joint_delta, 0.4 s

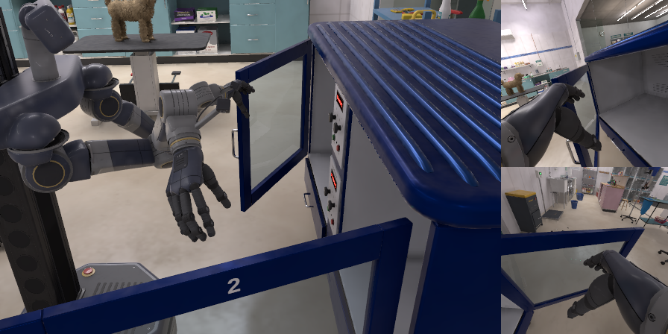R joints -31 84 50 99 -96 -81 47, 484 -409 892, 46 -19 -87, -26 -96 7, 94, tips 15 -9 124, 21 99 126, 4 102 125, -12 102 122, -27 98 105. L joints 45 52 -53 110 -25 -103 77, 540 402 829, 57 37 -73, -14 -83 -53, 96, tips 15 9 124, 21 -102 125, 4 -103 125, -13 -102 122, -28 -101 104. Torso joints 285. Camera 558 -1093 1353, -1 89 -46, 100 0 -2

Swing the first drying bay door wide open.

R500501499500499499499499i500504499m500500500r500500500l499503499 L439594546330511525530501t500500500i500500500m500500500r500501500l500500501
